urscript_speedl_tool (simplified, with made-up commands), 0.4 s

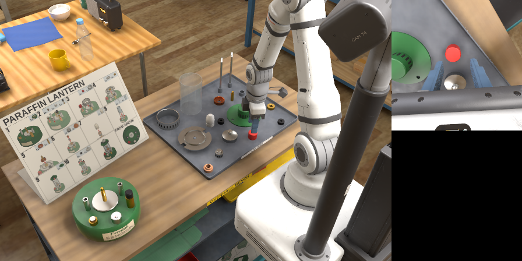R 200 1001 1071, 0 100 -1, 7 -1 -100, 46. Base. Camera 1074, 0 69 72, 100 0 0

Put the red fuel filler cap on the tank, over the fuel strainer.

speedl(in_tool([0.009, -0.006, 0.033, 0.02, -0.01, -0.02]), a=5)
rq_move(150)
set_base([0.000, 0.000, 0.000])
